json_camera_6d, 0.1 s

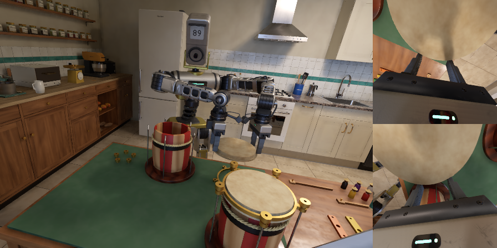R 121 91 860, -10 93 35, 3 36 -93, 60. L 309 103 873, -7 93 36, -4 -36 93, 60. Base. Camera 572, 8 -93 -36
{"right": {"position": [0.121, 0.091, 0.860], "rotation": [0.995, 0.079, 0.066, 0.033, 0.359, -0.933], "gripper": 0.060}, "left": {"position": [0.309, 0.103, 0.873], "rotation": [-0.997, -0.051, -0.059, -0.036, -0.363, 0.931], "gripper": 0.060}, "base": [0.000, 0.000, 0.000]}

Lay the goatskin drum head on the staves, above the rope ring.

{"right": {"position": [0.106, 0.043, 0.849], "rotation": [0.996, 0.063, 0.067, 0.039, 0.364, -0.931], "gripper": 0.060}, "left": {"position": [0.281, 0.054, 0.862], "rotation": [-0.995, -0.060, -0.081, -0.054, -0.360, 0.931], "gripper": 0.060}, "base": [0.000, 0.000, 0.000]}
